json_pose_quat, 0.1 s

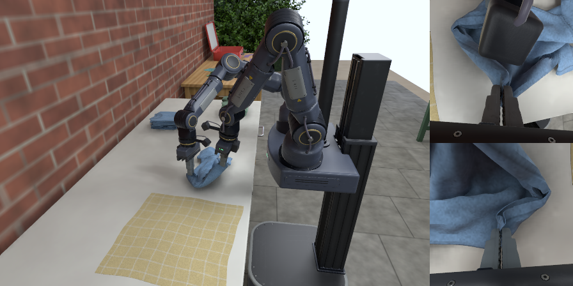R 484 163 836, -3 7 -100, 25 97 6, 2. L 346 183 903, 17 -18 -97, -24 -96 13, 3. Base. Camera 212 1088 1457, 16 -88 -46, -99 -17 -3
{"right": {"position": [0.484, 0.163, 0.836], "rotation": [0.021, -0.126, -0.991, -0.031], "gripper": 0.002}, "left": {"position": [0.346, 0.183, 0.903], "rotation": [0.078, 0.986, -0.115, 0.094], "gripper": 0.003}, "base": [0.000, 0.000, 0.000]}

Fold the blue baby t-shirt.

{"right": {"position": [0.496, 0.162, 0.862], "rotation": [0.021, -0.131, -0.991, -0.026], "gripper": 0.000}, "left": {"position": [0.348, 0.183, 0.913], "rotation": [0.075, 0.985, -0.123, 0.092], "gripper": 0.000}}
